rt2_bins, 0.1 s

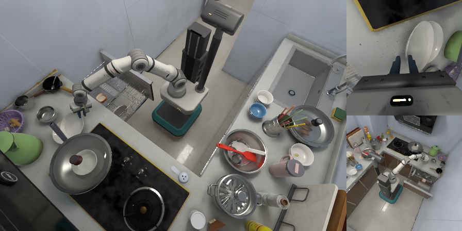R 698 -324 884, 42 -8 -90, 89 -18 43, 21. Base. Camera 692 386 1857, -34 -21 -92, -60 80 3

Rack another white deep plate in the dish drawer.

0 129 127 127 128 132 128 208 128 128 128
